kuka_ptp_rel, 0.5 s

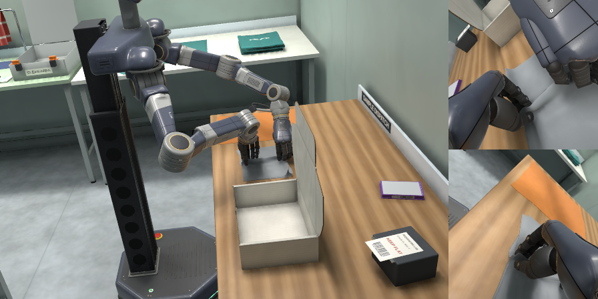R joints 68 64 -103 101 93 -61 -60, 379 -154 17, 0 0 -100, 3 100 0, 2, tips 14 34 125, 21 51 126, 4 51 126, -12 48 122, -28 49 110. L joints -6 69 -83 46 99 -53 -52, 511 -159 17, 0 -1 -100, 3 100 -1, 5, tips 15 -30 125, 21 -49 125, 4 -52 126, -13 -50 122, -28 -49 109. Torso joints 558. Base. Camera 312 -1643 860, 0 88 -47, 99 -5 -10

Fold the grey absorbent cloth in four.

R: PTP_REL {A1 0.05, A2 4.61, A3 3.59, A4 3.70, A5 1.70, A6 -3.31, A7 4.13}
R: GRIP(0.0)
R: SET_thumb({thumb_x 2.9, thumb_y 15.5, thumb_z -10.4})
R: SET_index({index_x -0.7, index_y -8.8, index_z -5.2})
R: SET_middle({middle_x 0.6, middle_y -4.2, middle_z -3.5})
L: PTP_REL {A1 1.06, A2 3.01, A3 -0.38, A4 3.20, A5 2.28, A6 -0.14, A7 2.27}
L: GRIP(0.0)
L: SET_thumb({thumb_x 5.2, thumb_y -37.4, thumb_z -17.3})
L: SET_index({index_x -2.0, index_y 15.1, index_z -8.0})
L: SET_middle({middle_x 0.8, middle_y 4.1, middle_z -4.0})
L: SET_ring({ring_x 0.0, ring_y 1.6, ring_z 0.0})
